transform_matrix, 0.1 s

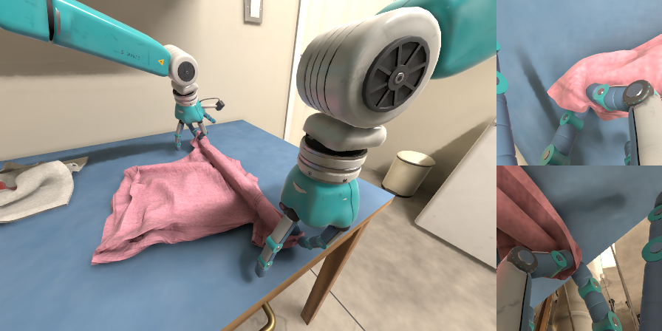R 319 -69 33, 0 0 -100, -83 -56 0, 0, tips 0 -15 121, 81 0 120, 0 -2 122, -76 0 122. L 681 205 52, 38 8 -92, -48 -84 -27, 0, tips 0 17 121, 85 0 117, 0 4 122, -76 0 122. Base. Head 3 32. Camera 167 5 254, 85 4 -52, 5 -100 0
right matrix: 0.558 -0.830 0.004 0.319 -0.830 -0.558 0.002 -0.069 0.000 -0.004 -1.000 0.033; gripper: 0.000; thumb: 0.000 -0.015 0.121; index: 0.081 0.000 0.120; middle: 0.000 -0.002 0.122; ring: -0.076 0.000 0.122
left matrix: 0.794 -0.478 0.377 0.681 -0.542 -0.836 0.082 0.205 0.276 -0.269 -0.923 0.052; gripper: 0.000; thumb: 0.000 0.017 0.121; index: 0.085 0.000 0.117; middle: 0.000 0.004 0.122; ring: -0.076 0.000 0.122
base: 0.000 0.000 0.000
head: 0.050 0.551

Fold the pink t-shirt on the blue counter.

right matrix: 0.558 -0.830 0.003 0.313 -0.830 -0.558 0.003 -0.061 0.000 -0.004 -1.000 0.034; thumb: 0.000 0.007 0.106; index: 0.085 0.000 0.117; middle: 0.000 -0.032 0.090
left matrix: 0.801 -0.473 0.366 0.676 -0.533 -0.843 0.076 0.213 0.272 -0.256 -0.928 0.052; thumb: 0.000 -0.006 0.106; index: 0.086 0.000 0.117; middle: 0.000 0.036 0.089
head: 0.048 0.551
